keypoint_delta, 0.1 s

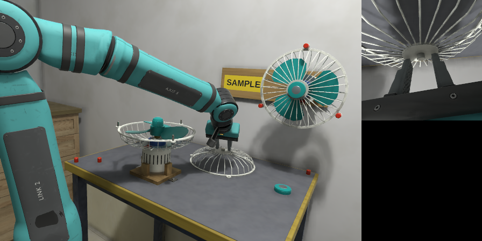R 175 266 874, 21 77 61, -95 0 32, 34. Camera 1185, 1 20 98, 100 -6 0

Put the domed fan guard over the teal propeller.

R501504503500500501500500501
